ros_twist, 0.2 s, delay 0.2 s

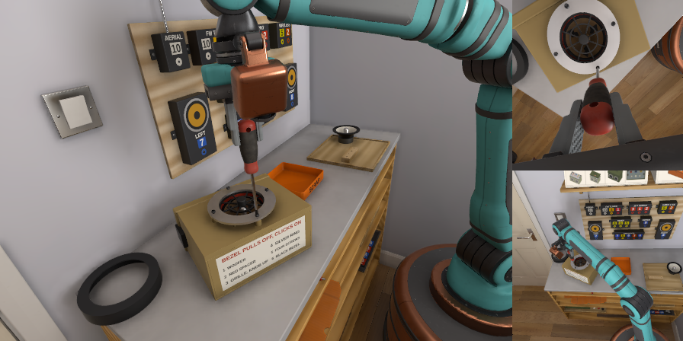R 600 434 1140, 0 0 -100, -72 -69 0, 30. Camera 377 824 1301, 43 -78 -46, -90 -43 -10

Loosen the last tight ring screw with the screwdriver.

twist: {linear: {x: -0.002, y: -0.007, z: 0.000}, angular: {x: 0.00, y: 0.00, z: 1.94}}
gripper: {position: 0.021}
